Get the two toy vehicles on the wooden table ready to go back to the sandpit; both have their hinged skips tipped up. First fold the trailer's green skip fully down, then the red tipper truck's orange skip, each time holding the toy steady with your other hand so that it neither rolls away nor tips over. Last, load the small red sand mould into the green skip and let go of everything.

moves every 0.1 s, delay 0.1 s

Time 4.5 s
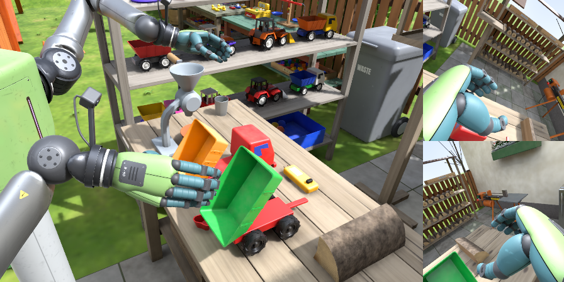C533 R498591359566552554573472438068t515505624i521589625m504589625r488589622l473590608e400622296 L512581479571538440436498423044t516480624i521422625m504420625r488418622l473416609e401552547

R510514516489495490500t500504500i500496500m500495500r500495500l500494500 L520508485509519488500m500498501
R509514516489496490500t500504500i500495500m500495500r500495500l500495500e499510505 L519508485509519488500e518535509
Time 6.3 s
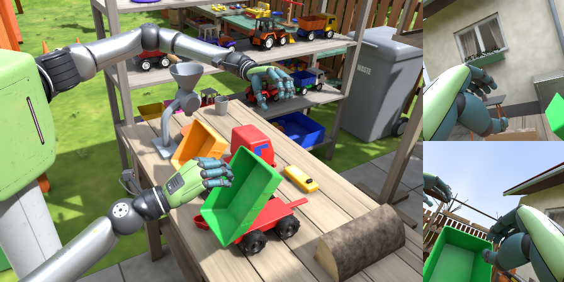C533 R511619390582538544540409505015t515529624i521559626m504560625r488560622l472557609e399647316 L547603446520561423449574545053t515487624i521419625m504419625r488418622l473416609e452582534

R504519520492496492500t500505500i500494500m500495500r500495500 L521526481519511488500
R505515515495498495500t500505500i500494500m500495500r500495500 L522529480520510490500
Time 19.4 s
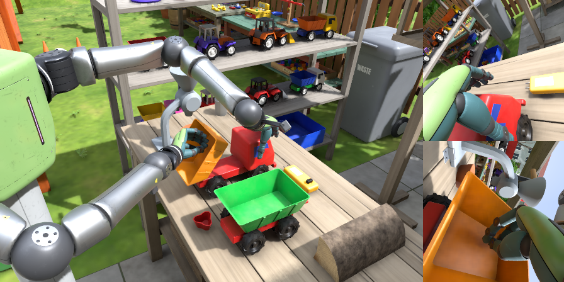C533 R499646456582538543460484590000t514552621i526550623m503547623r488551622l472553609e432620340 L551651469510598514447517417096t515511623i521395624m505395625r488394622l473399604e477585502

R503502501e501498502 Lt500488501i500513501m500511500r500512500l500512504
R503502502i499500500e503494503 Lt500488500i500511500m500511500r500512500l500504502
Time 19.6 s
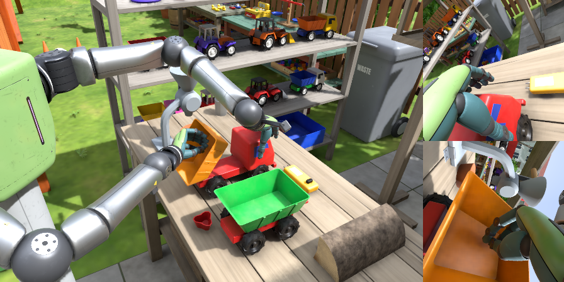C533 R499647456583537542461484591000t514552621i526550623m503547623r488551622l472553609e431622340 L551651469510598514447517417091t515507624i521401626m504400625r488400622l472405607e477585502

R504503503500500501500e505491504 Lt500489500i500510500m500512500r500511500l500503501
R507505504500500502500m498504502e508485507 Lt500496500i500501500m500501500r500505500l500499500
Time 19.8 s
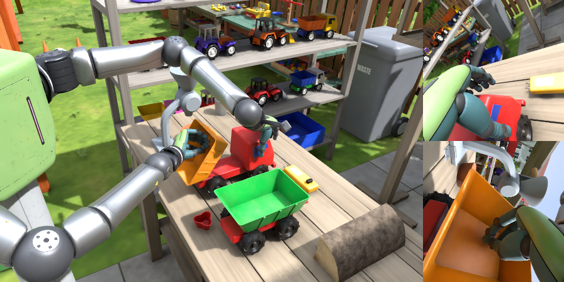C533 R500647456583537543461484591000t514552621i526550623m503547623r488551622l472553609e432621340 L551651469510598514447517417075t515498625i521409626m504407625r488408622l473411609e477585502

R511506506498502504500t496491502e506491512 Lt501481499i500509500m500505499r500504500l500501500
R513505507496504508500e501506516 Lt500497500i500503500m500503500l500502500
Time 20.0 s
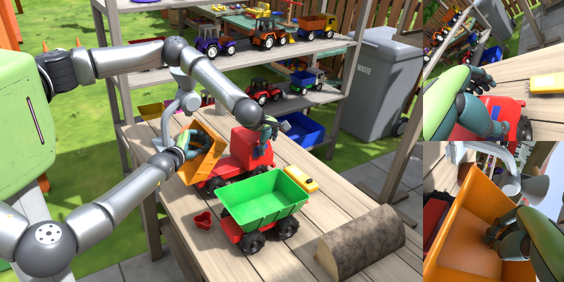C533 R501648457582538543461483590000t514551621i526550623m503547623r488551622l472553609e433618342 L551651469510598514447517417065t515493625i521413626m504413626r488414622l472411609e477585502

R515507507495506513500e501509520 Lt500487499i500507500m500507500l500502501
R518512506494507515500i501502501 Lt499507500i500498500m500501501l498503501
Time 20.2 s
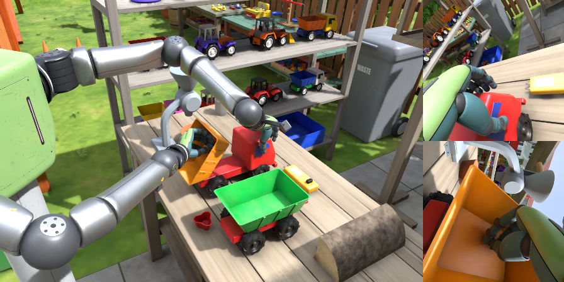C533 R503649459581544540464484592000t514551621i525548622m502547623r488551622l472553609e434619345 L551651469510598514446517417053t516485625i521418626m504415625r488413622l474409608e477585502

R520517506493508515500t498498501i501500501m500503502 Lt499508500m500499500r499506500l497506502
R520520506493508516500t500514493i499493498m500498499 Lt498510500m500500499r498507500l496507502
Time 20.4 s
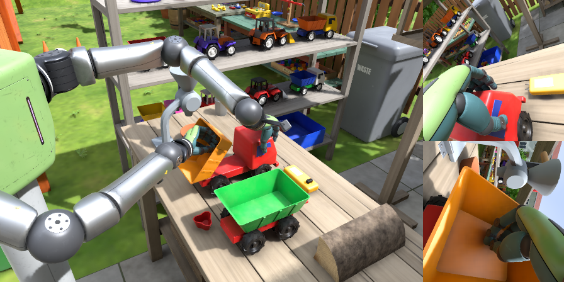C533 R506650460577554534470483594000t514550621i524547621m502547623r488551622l472553609e435619350 L551651469510599514446517418052t516484624i521419626m504416626r489410622l475406607e477585502

R519524504493508515500t504528481i498486494m501494496 Lt499503500r498508500l495508502
R517526501493508515500t505529479i497487494m502492495 L498501499t500499500r498508499l495508502
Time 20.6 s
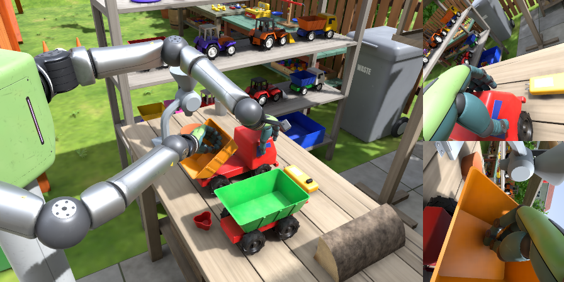C533 R509652462572564528477484596000t514552620i524544621m502547624r488551622l472553609e436616356 L551651469510599514445517418061t515492625i521416626m504416625r489411622l475408608e477585502

R514526500494507513500t505523483i500490496 Lr498509499l496511502
R509526499496504507500t507522485i501490495 Lm500500501
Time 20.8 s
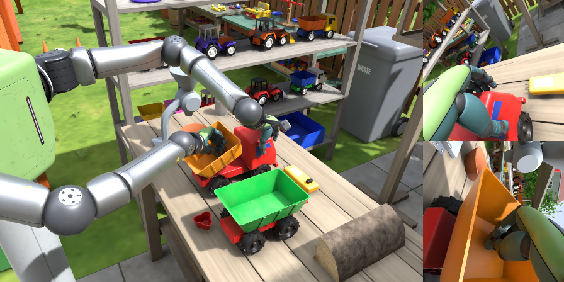C533 R511656463565573521484487598000t511558616i519539618m502549624r488551622l472553609e437615362 L551651469510599514445517418061t515492625i521416626m504416625r488413622l473409608e477585502

R505524498498502502500m503490495 Ll497510502
R503521497t508522485i500490495 Lr500505500l497509501
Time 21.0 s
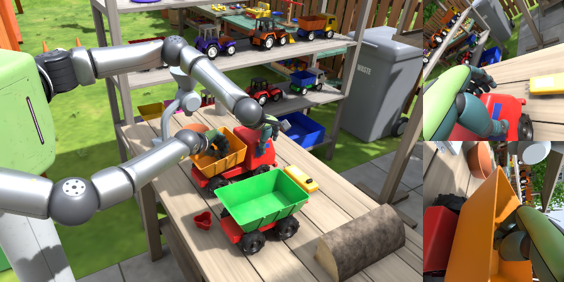C533 R512660463561577517488488599000t511559616i519538619m502549624r488551622l472553609e437615366 L551651469510599514446517418060t515491625i521416626m504416625r487416621l473413609e477585502

R503516497t506516490i501494497m502492496 Ll497508501
R502515496t505510496i501498499m502494497 Lr501502500l496507501
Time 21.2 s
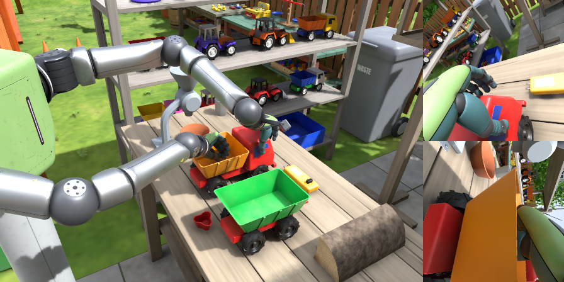C533 R513662463561577516488489599000t512559616i520538618m502549624r488551622l472553609e436616367 L551651469510598514446517418060t515491625i521416626m504416626r486419621l472416609e477585502

R503513496t503503501i502502501m502496499 Lr501500500l497506501
R502508496t503495505i503507503m502498500 Lr501496500l498504501
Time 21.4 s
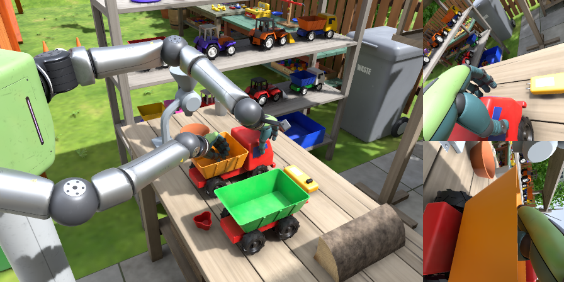C533 R513662463562577516488489599000t511558616i519538618m502550625r488551622l472553609e436616367 L551651469510598515446517418060t515491625i521416626m504416626r487420621l470417609e477585502

R502505497t501487507i504510503m501500500 Lr500495500
Rt499485506i503510503
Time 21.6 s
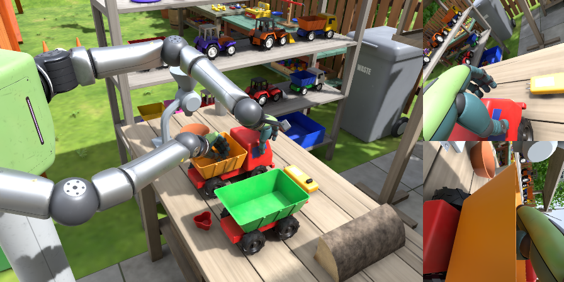C533 R513662463561577516488489599000t513558618i521540618m502550625r488551622l472553609e437616367 L551651469510598515446517417060t515491625i521416626m504416626r487419621l469420610e477585502

Ri503509504 Ll501500500
Rt498486506i504508505 Ll501500500
